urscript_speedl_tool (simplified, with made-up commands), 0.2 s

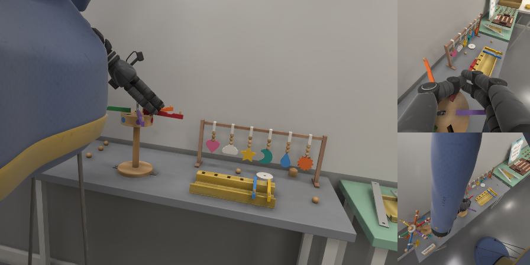R -121 171 915, 71 68 19, 25 1 -97, 0, tips 0 -6 174, 15 3 175, -15 5 176. Base. Camera 404, 2 26 97, 100 -9 0

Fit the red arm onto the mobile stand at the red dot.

speedl(in_tool([-0.011, 0.000, 0.008, 0.00, 0.00, 0.00]), a=5)
rq_move(255)
set_thumb([0.000, 0.000, 0.000])
set_index([0.000, 0.000, 0.000])
set_middle([0.000, 0.000, 0.000])
set_base([0.000, 0.000, 0.00])
